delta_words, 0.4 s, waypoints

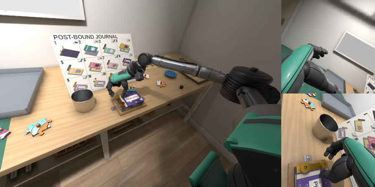R -61 372 414, -3 100 -2, -100 -3 4, 32, tips 15 23 124, 24 70 126, 6 70 125, -10 40 66, -21 40 59. L -470 154 -114, 17 14 98, 89 41 -21, 96, tips 15 12 123, 21 -106 124, 4 -106 125, -13 -107 122, -28 -104 102. Base. Head -37 29. Camera 440, 10 64 76, 99 -15 0

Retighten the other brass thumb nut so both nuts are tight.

R down 13 away 1 tipaway 0 open 1t500500501i500500500m500501500r500500499l500500500 L right 0 B500500500
